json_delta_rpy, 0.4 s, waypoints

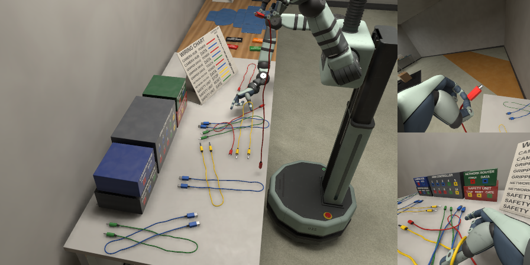R 474 102 867, -6 82 -57, 100 8 0, 61, tips 12 -11 103, 13 89 104, 5 37 62, -8 34 56. L 403 481 1475, 39 35 -85, 67 -74 0, 0, tips 14 -30 91, 16 -43 92, 5 -37 53, -8 -36 47. Base. Camera 381 1477 1867, 17 -74 -65, -98 -21 -1

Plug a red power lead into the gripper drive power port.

{"right": {"thumb": {"thumb_x": 0.6, "thumb_y": 0.1, "thumb_z": 0.2}, "index": {"index_x": -0.1, "index_y": 0.1, "index_z": 0.0}, "middle": {"middle_x": 0.3, "middle_y": -0.3, "middle_z": 0.6}, "ring": {"ring_x": 0.0, "ring_y": 0.2, "ring_z": 0.3}}, "left": {"position": {"x": -0.2, "y": -0.2, "z": 0.2}, "grip": 0.01, "thumb": {"thumb_x": 1.1, "thumb_y": -5.5, "thumb_z": -2.8}, "index": {"index_x": 1.5, "index_y": 5.0, "index_z": -2.9}, "middle": {"middle_x": 0.0, "middle_y": 0.0, "middle_z": 0.1}, "ring": {"ring_x": 0.0, "ring_y": 0.0, "ring_z": 0.1}}, "base": {"forward": 0.0, "left": -0.2, "turn_left": 0.0}}
